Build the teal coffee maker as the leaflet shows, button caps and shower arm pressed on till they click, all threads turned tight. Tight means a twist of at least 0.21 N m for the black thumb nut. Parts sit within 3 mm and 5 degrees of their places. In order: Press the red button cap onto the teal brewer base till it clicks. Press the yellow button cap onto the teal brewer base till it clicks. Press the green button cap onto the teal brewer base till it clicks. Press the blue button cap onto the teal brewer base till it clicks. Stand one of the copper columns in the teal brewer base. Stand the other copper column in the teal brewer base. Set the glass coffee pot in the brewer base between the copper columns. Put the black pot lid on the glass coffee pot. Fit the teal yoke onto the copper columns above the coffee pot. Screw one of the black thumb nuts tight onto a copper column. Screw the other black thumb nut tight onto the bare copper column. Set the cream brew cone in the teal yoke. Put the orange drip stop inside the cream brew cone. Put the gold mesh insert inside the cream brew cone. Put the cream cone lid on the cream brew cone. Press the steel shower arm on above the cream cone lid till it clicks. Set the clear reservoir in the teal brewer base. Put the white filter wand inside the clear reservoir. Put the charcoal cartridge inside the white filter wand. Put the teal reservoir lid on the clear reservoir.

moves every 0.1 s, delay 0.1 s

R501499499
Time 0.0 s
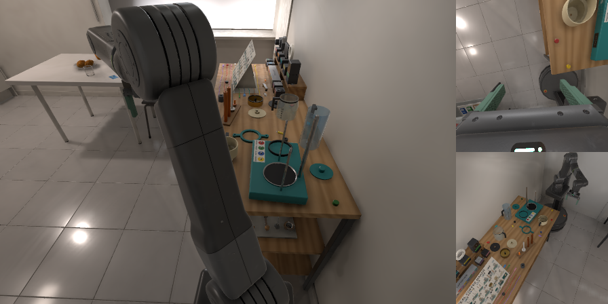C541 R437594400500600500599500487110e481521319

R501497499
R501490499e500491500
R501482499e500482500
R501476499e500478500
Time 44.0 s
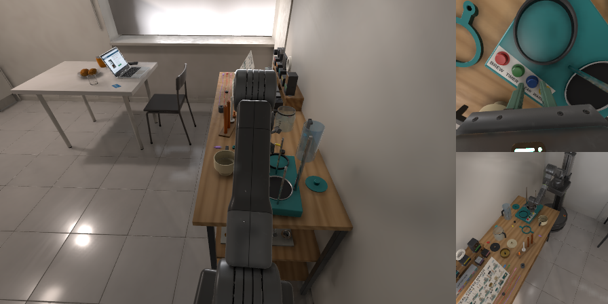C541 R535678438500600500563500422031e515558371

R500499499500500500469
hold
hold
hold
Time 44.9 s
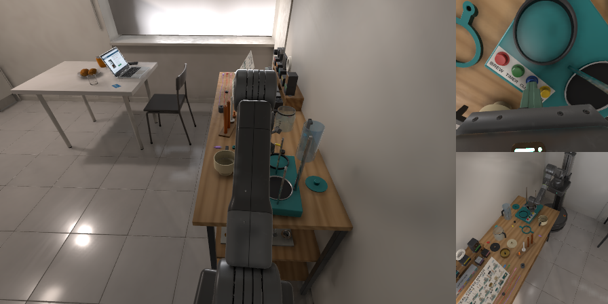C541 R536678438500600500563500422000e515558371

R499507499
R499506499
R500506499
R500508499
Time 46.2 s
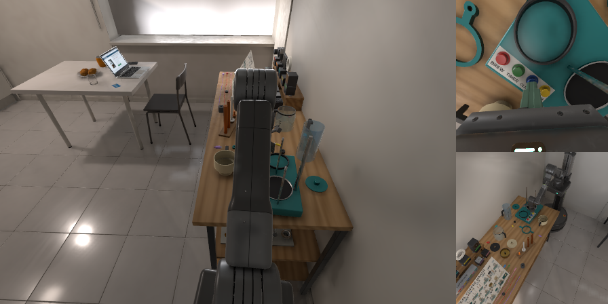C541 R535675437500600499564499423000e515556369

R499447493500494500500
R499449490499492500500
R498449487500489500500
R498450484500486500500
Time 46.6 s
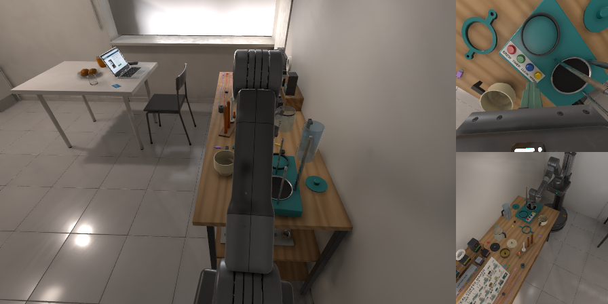C541 R535649434500600500572500431000e514540356

R497451482500484500500
R497453482500483500500
R498456483499483500500
R498466486499487500500
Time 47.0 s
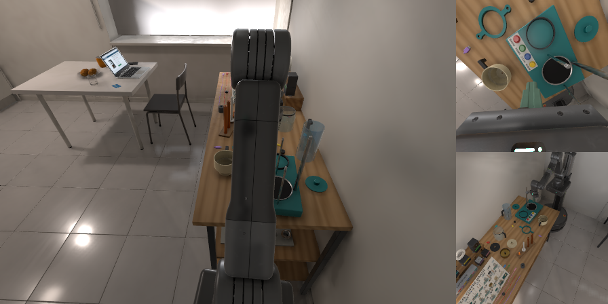C541 R534630427500600501585500448000e513531346

R498477489500491500500
R499488494500495500500
hold
hold
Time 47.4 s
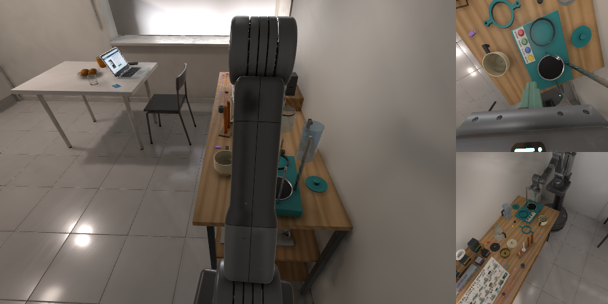C541 R533619423500600500592500462000e512527339

hold
R500499498
B500503496
B499508490
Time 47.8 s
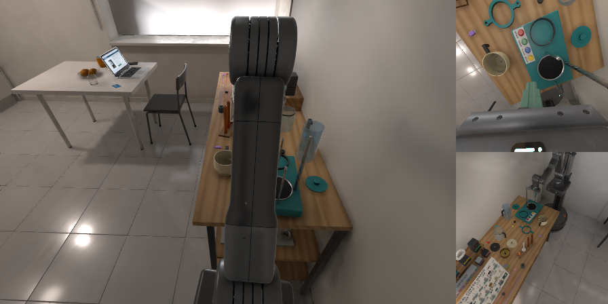C541 R534619423500600500592500462000e512527339

B498513483
B498518476
B498524469
B497529462
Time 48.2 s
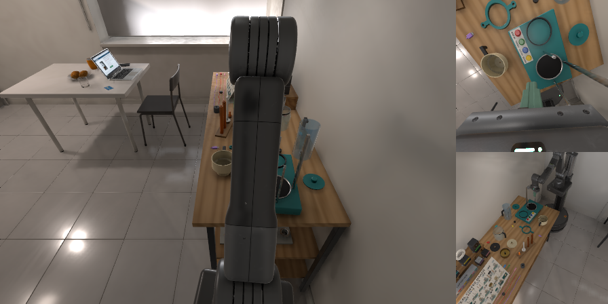C541 R533619423500600500592500462000e512527339

B497534456
B497538450
B496542445
B496546440
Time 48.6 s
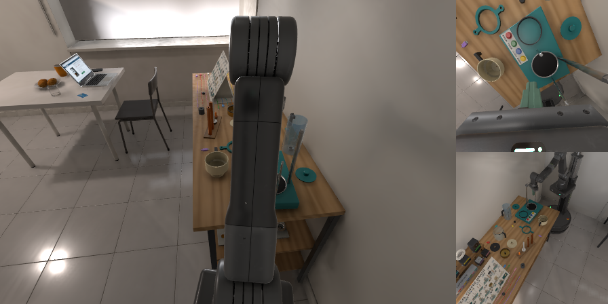C541 R533619423500600500592500462000e512527339

B496549435
B497552430
B497555427
B496558424
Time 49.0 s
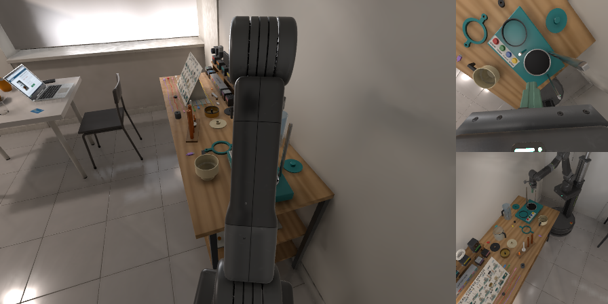C541 R533619423500600500592500462000e512527339

B496560422
B496561420
B497562419
B497563418
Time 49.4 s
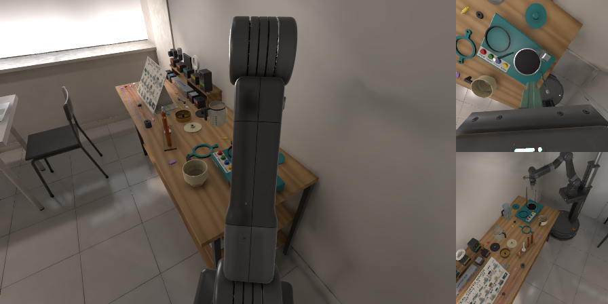C541 R534619423500600500592500462000e512527339

B497563418
B496562418
B496561419
B496559421
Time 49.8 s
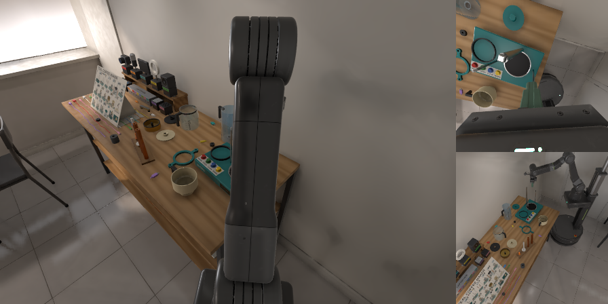C541 R534619423500600500592500462000e512527339

B497557424
B497555427
B497553431
B496550435
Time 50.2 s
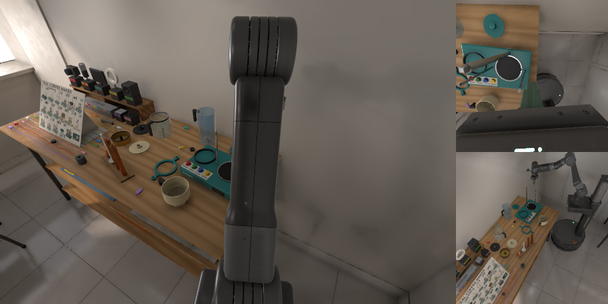C541 R534619423500600500592500462000e511527339

B496546440
B496542444
B497538450
B497534456
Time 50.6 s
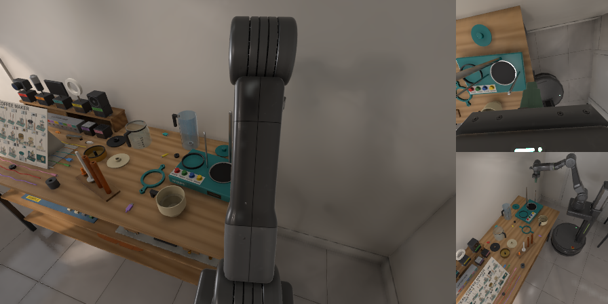C541 R534619423500600500592500462000e512527339

B497529462
B498523468
B498518476
B498513483
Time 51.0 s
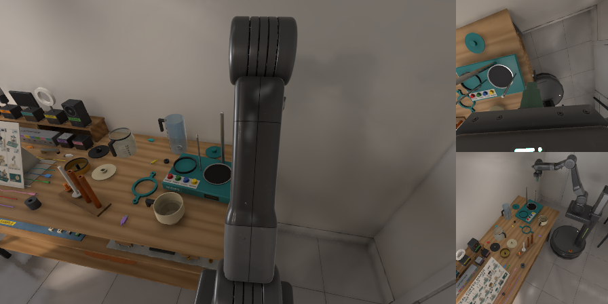C541 R534619423500600500592500462000e513527339

B499508489
hold
hold
hold
